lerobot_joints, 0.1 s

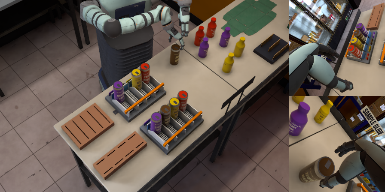R joints 122 24 -79 101 99 -90 109, 436 147 159, 0 0 -100, 90 43 0, 69, tips 13 -2 105, 20 80 106, 5 80 105. L joints 132 57 -73 81 129 -106 75, 553 100 394, 0 0 -100, -97 24 0, 64, tips 13 -1 104, 20 -77 105, 6 -77 105. Torso joints 179. Base. Camera 1531 -537 1511, -52 23 -82, 41 91 0
{"right_j1.pos": 121.7, "right_j2.pos": 24.4, "right_j3.pos": -78.8, "right_j4.pos": 100.5, "right_j5.pos": 98.8, "right_j6.pos": -89.5, "right_j7.pos": 108.9, "right_grip.pos": 85, "right_thumb_x.pos": 13.0, "right_thumb_y.pos": -1.6, "right_thumb_z.pos": 104.6, "right_index_x.pos": 20.0, "right_index_y.pos": 79.6, "right_index_z.pos": 105.8, "right_middle_x.pos": 5.2, "right_middle_y.pos": 80.1, "right_middle_z.pos": 105.1, "left_j1.pos": 132.1, "left_j2.pos": 57.3, "left_j3.pos": -72.7, "left_j4.pos": 80.5, "left_j5.pos": 129.5, "left_j6.pos": -105.6, "left_j7.pos": 75.2, "left_grip.pos": 79, "left_thumb_x.pos": 12.7, "left_thumb_y.pos": -1.1, "left_thumb_z.pos": 104.3, "left_index_x.pos": 20.1, "left_index_y.pos": -77.2, "left_index_z.pos": 105.1, "left_middle_x.pos": 5.7, "left_middle_y.pos": -77.2, "left_middle_z.pos": 104.9, "t1.pos": 179.2, "forward.pos": 0.0, "left.pos": 0.0, "turn_left.pos": 0.0}

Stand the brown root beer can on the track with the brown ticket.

{"right_j1.pos": 121.8, "right_j2.pos": 23.7, "right_j3.pos": -79.9, "right_j4.pos": 100.6, "right_j5.pos": 98.3, "right_j6.pos": -89.8, "right_j7.pos": 111.3, "right_grip.pos": 85, "right_thumb_x.pos": 13.0, "right_thumb_y.pos": -1.5, "right_thumb_z.pos": 104.7, "right_index_x.pos": 20.0, "right_index_y.pos": 79.8, "right_index_z.pos": 105.7, "right_middle_x.pos": 5.0, "right_middle_y.pos": 80.1, "right_middle_z.pos": 105.1, "left_j1.pos": 132.1, "left_j2.pos": 57.4, "left_j3.pos": -72.7, "left_j4.pos": 80.5, "left_j5.pos": 129.5, "left_j6.pos": -105.6, "left_j7.pos": 75.2, "left_grip.pos": 79, "left_thumb_x.pos": 12.8, "left_thumb_y.pos": -1.5, "left_thumb_z.pos": 104.3, "left_index_x.pos": 20.1, "left_index_y.pos": -77.1, "left_index_z.pos": 105.1, "left_middle_x.pos": 5.8, "left_middle_y.pos": -77.4, "left_middle_z.pos": 104.9, "t1.pos": 179.2, "forward.pos": 0.0, "left.pos": 0.0, "turn_left.pos": 0.0}
